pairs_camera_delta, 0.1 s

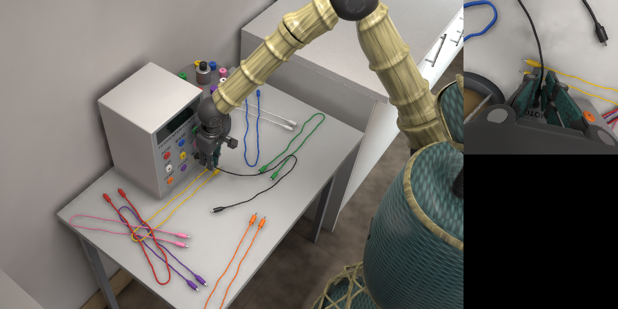R -73 21 1562, -8 61 79, -60 60 -53, 12. Base. Camera 1283, 2 -65 -76

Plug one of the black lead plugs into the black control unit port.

position x=-9 y=-5 z=+3 rotation rx=+0.5 ry=-0.8 rz=+0.6 grip=-12 | base forward=+0 left=+0 turn_left=+0.0
